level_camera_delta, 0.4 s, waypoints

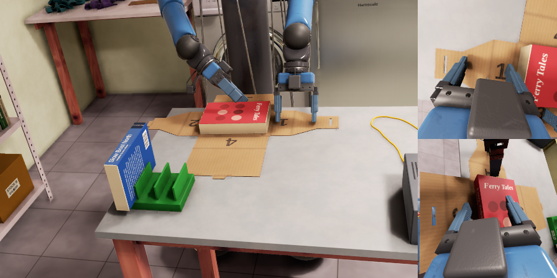R 3 648 1315, 60 59 -54, -19 -55 -81, 80. L 151 681 1218, -12 88 -47, -97 0 25, 88. Base. Camera 700, -7 51 86, 99 13 0

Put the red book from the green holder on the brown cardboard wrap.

R439473524540525479460 L504489501504493501501 B500500500
